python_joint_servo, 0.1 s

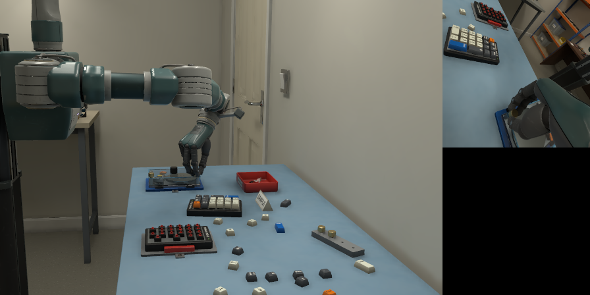R joints 89 0 -102 75 -69 111 33, 441 66 902, 0 -1 -100, -72 -69 1, 7, tips 15 35 124, 24 58 125, 6 58 125, -10 42 56, -22 41 51. Torso joints 671. Base. Camera 297 -1285 1246, 15 97 -20, 99 -15 1
arm.servo_j([1.556, 0.000, -1.780, 1.305, -1.203, 1.930, 0.567])
arm.gripper.move(0.007)
arm.move_thumb(0.015, 0.035, 0.124)
arm.move_index(0.024, 0.058, 0.125)
arm.move_middle(0.006, 0.058, 0.125)
arm.move_ring(-0.010, 0.042, 0.056)
arm.move_little(-0.022, 0.041, 0.051)
torso.move(0.671)
base.move(0.000, 0.000, 0.000)

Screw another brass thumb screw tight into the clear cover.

arm.servo_j([1.577, 0.073, -1.812, 1.277, -1.008, 1.760, 0.884])
arm.gripper.move(0.000)
arm.move_thumb(0.017, 0.045, 0.121)
arm.move_index(0.023, 0.053, 0.124)
arm.move_middle(0.006, 0.051, 0.122)
arm.move_ring(-0.011, 0.042, 0.057)
arm.move_little(-0.021, 0.041, 0.051)
torso.move(0.672)
